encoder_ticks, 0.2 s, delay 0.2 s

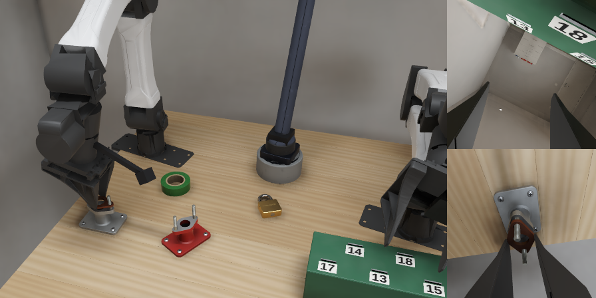R joints 15 0 117 65 106 93, 312 -237 61, 4 -27 -96, 98 21 -2, 31. L joints -11 -84 161 29 81 14, 265 301 135, 96 2 -29, -10 96 -27, 75. Camera 788 278 606, -74 -39 -55, -46 89 -1
2216,2049,3380,2785,3249,3103,31,1926,1095,3883,2381,2971,2206,75

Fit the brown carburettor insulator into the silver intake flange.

2216,2052,3396,2764,3249,3102,27,1926,1095,3883,2381,2971,2206,75
